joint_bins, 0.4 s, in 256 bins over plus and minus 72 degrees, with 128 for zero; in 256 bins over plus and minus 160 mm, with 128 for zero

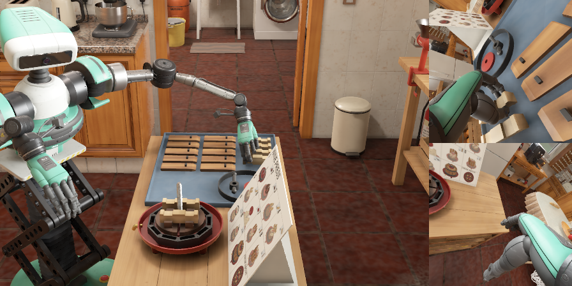R joints 69 66 -34 113 67 -92 35, 515 -303 270, 0 0 -100, 100 0 0, 96, tips 15 -12 123, 21 106 124, 4 106 125, -13 107 122, -28 104 102. L joints 83 74 -90 59 133 -55 -93, 538 543 34, 20 14 -97, -56 83 0, 22, tips 15 -28 124, 24 -64 125, 7 -65 126, -10 -40 66, -22 -39 59. Torso joints 224. Base. Camera 1516 -970 1030, -53 71 -46, 80 60 0

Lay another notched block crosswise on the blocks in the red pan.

128 128 128 128 128 128 128 255 128 128 128 128 128 128 128 128 128 128 128 128 128 128 128 128 129 128 129 127 128 129 9 131 104 118 127 137 124 127 140 123 128 128 126 128 128 127 128 128 128 128
